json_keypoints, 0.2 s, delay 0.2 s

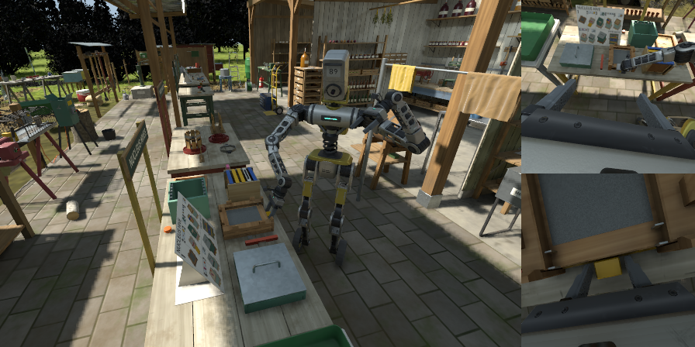R 563 -206 31, 28 -34 -90, -77 -63 -1, 58. L 388 186 528, 51 -58 -64, -81 -57 -13, 110. Base. Camera 1653 270 901, -80 -39 -46, -43 90 -1
{"right": {"points": [529.0, -166.0, 139.0, 592.9, -181.5, 31.3, 532.6, -231.1, 31.0]}, "left": {"points": [326.9, 255.6, 604.6, 335.1, 148.9, 519.9, 440.6, 222.9, 536.5]}, "base": [0.0, 0.0, 0.000]}

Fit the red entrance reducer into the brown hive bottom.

{"right": {"points": [526.5, -162.8, 156.5, 590.5, -178.4, 48.8, 530.1, -228.0, 48.5]}, "left": {"points": [326.7, 255.8, 604.6, 334.9, 149.1, 519.9, 440.4, 223.2, 536.6]}, "base": [0.1, 0.2, 0.000]}
